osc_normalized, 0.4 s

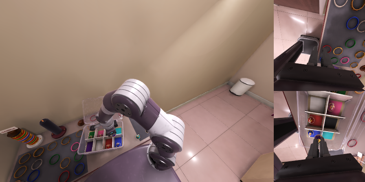R 308 1 979, 0 -2 -100, 100 2 0, 11. L 181 399 990, -1 -1 -100, 100 0 -1, 16. Base. Camera 14 -35 1615, 64 -32 -70, -44 -90 0

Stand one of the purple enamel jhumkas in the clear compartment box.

[0.048, 0.682, 0.004, 0.002, 0.007, -0.299, 1.00, 0.000, 0.002, -0.001, 0.000, 0.000, 0.000, 0.66, 0.000, 0.000, 0.000]
